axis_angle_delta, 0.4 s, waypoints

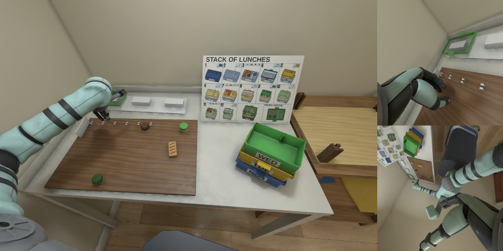R 139 -452 630, 38 83 41, -28 53 -80, 81, tips 13 -10 103, 18 89 104, 3 90 105. L 468 496 116, 0 -1 -100, -25 -97 1, 18, tips 13 -24 104, 20 -55 105, 5 -55 105. Base. Head 16 42. Camera 135 23 570, 63 21 -75, 28 -96 -3

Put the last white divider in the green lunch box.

right position: 0.0 0.1 0.0
left position: -1.4 15.9 -3.3; rotation: 0.01 0.01 1.00 28.3; gripper: 1.8; thumb: 0.0 0.0 0.0; index: 0.0 0.0 0.0; middle: 0.0 0.0 0.0
